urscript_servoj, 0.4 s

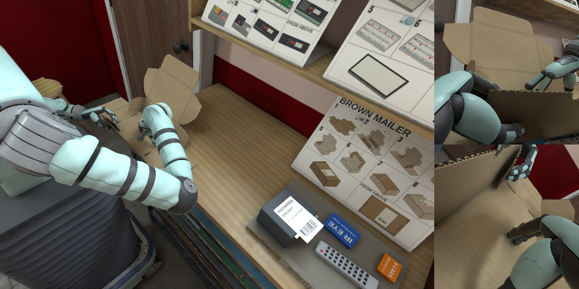R joints 40 41 -53 117 81 -72 0, 355 -37 863, 8 1 -100, 5 100 2, 81, tips 13 -9 103, 18 89 104, 3 90 105. L joints -13 52 -42 130 107 11 -31, 276 94 884, 18 -88 -45, -95 -4 -32, 11, tips 13 -27 104, 18 -51 105, 4 -48 105. Torso joints 277. Base. Camera 46 -661 1536, 52 45 -72, 71 -70 7
servoj([0.6954, 0.7160, -0.9215, 2.0480, 1.4135, -1.2579, -0.0070]) # right
rq_move(0) # right
set_thumb([0.013, -0.009, 0.103]) # right
set_index([0.018, 0.089, 0.104]) # right
set_middle([0.003, 0.090, 0.105]) # right
servoj([-0.2188, 0.9048, -0.7301, 2.2768, 1.8700, 0.1903, -0.5371]) # left
rq_move(221) # left
set_thumb([0.013, -0.027, 0.104]) # left
set_index([0.018, -0.051, 0.105]) # left
set_middle([0.004, -0.048, 0.105]) # left
set_torso([0.277])
set_base([0.000, 0.000, 0.0000])

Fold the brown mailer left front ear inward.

servoj([0.6874, 0.7089, -0.9294, 2.0325, 1.4047, -1.2547, -0.0157]) # right
rq_move(31) # right
set_thumb([0.016, -0.006, 0.103]) # right
set_middle([0.004, 0.087, 0.106]) # right
servoj([-0.2708, 0.8909, -0.6526, 2.2730, 1.8407, 0.1133, -0.4659]) # left
rq_move(174) # left
set_thumb([0.013, -0.016, 0.103]) # left
set_index([0.018, -0.062, 0.105]) # left
set_middle([0.004, -0.059, 0.104]) # left
set_base([0.000, 0.000, -0.0004])
